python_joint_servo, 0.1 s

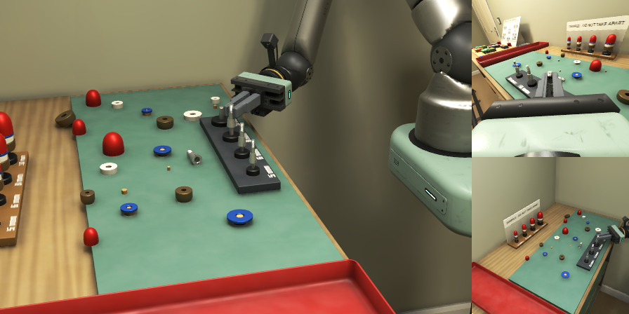R joints 74 44 28 135 82 67 7, 434 -107 943, 74 67 -9, 67 -74 0, 8. Torso joints 497. Camera 738 1160 1435, -22 -89 -41, -97 24 -1
arm.servo_j([1.293, 0.760, 0.490, 2.354, 1.434, 1.166, 0.128])
arm.gripper.move(0.008)
torso.move(0.497)

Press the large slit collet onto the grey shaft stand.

arm.servo_j([1.289, 0.775, 0.485, 2.350, 1.433, 1.162, 0.117])
arm.gripper.move(0.000)
